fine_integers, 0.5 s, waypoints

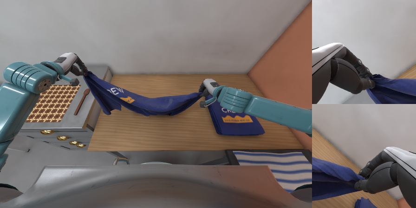R 471 -242 1063, 32 0 -95, 95 0 32, 1, tips 15 37 125, 21 52 126, 2 53 126. L 520 340 1170, 50 0 -86, -86 -4 -50, 0, tips 15 -30 125, 21 -44 123, 5 -45 125. Base. Head 0 55. Camera 104 0 1484, 57 0 -82, 0 -100 0
47072,-24209,106267,20444,20480,3286,60,1452,3675,12549,2111,5215,12584,249,5254,12606,51961,34048,117028,-19684,18927,-5347,0,1524,-3028,12516,2085,-4358,12317,459,-4508,12474,0,0,0,14,9587

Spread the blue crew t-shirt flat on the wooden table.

47276,-29824,109674,20092,20156,3853,0,2067,7803,10343,1828,2690,11268,508,3839,11842,49780,34091,115091,-19745,19409,-4757,0,1988,-7113,10600,1712,-2343,11070,538,-3461,11735,1,0,0,10,9588
